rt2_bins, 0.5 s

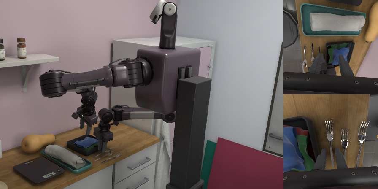R 425 34 913, 10 0 -99, -99 -1 -10, 22. L 417 164 1073, 35 -17 -92, 94 3 35, 40. Base. Camera -739 1156 1708, 60 -75 -27, -77 -64 6

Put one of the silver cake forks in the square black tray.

0 128 128 116 128 129 128 204 128 128 128 128 128 128 163 128 128 128
